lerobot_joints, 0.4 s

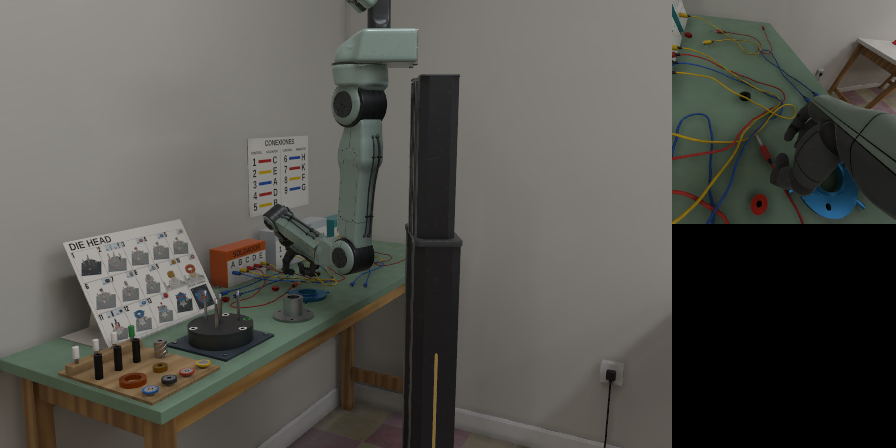R joints 46 -2 109 -35 -101 113, 273 -387 47, 24 -29 -93, -93 -34 -13, 13, tips 22 34 129, 23 79 130, 8 53 89, -13 48 79. Torso joints 758. Base. Camera 132 1633 586, 1 -98 -18, -100 -1 0
{"j1.pos": 46.4, "j2.pos": -2.2, "j3.pos": 109.4, "j4.pos": -35.4, "j5.pos": -100.5, "j6.pos": 112.7, "grip.pos": 12, "thumb_x.pos": 22.1, "thumb_y.pos": 33.6, "thumb_z.pos": 129.1, "index_x.pos": 23.2, "index_y.pos": 79.3, "index_z.pos": 130.5, "middle_x.pos": 8.2, "middle_y.pos": 52.6, "middle_z.pos": 89.4, "ring_x.pos": -13.4, "ring_y.pos": 48.2, "ring_z.pos": 79.3, "t1.pos": 757.9, "forward.pos": 0.0, "left.pos": 0.0, "turn_left.pos": 0.0}

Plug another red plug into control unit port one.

{"j1.pos": 44.4, "j2.pos": 1.0, "j3.pos": 106.0, "j4.pos": -36.2, "j5.pos": -107.0, "j6.pos": 123.5, "grip.pos": 12, "thumb_x.pos": 22.1, "thumb_y.pos": 33.5, "thumb_z.pos": 129.1, "index_x.pos": 22.7, "index_y.pos": 79.1, "index_z.pos": 130.4, "middle_x.pos": 8.2, "middle_y.pos": 52.3, "middle_z.pos": 89.0, "ring_x.pos": -13.4, "ring_y.pos": 48.1, "ring_z.pos": 79.3, "t1.pos": 757.9, "forward.pos": 0.0, "left.pos": 0.0, "turn_left.pos": 0.0}
